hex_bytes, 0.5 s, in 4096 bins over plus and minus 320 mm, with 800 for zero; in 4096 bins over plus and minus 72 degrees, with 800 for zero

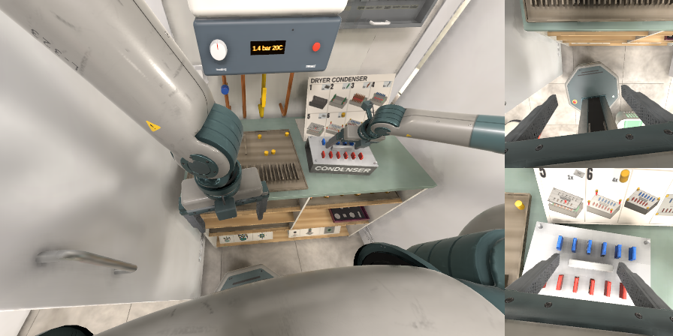R 394 534 526, 2 88 48, 100 0 -6, 116. L -51 401 146, 0 100 0, 97 0 22, 128. Camera 634, 0 80 60, 100 0 0

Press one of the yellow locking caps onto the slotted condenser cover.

8224C47C770D7AC9C979D8037FE801800800800000
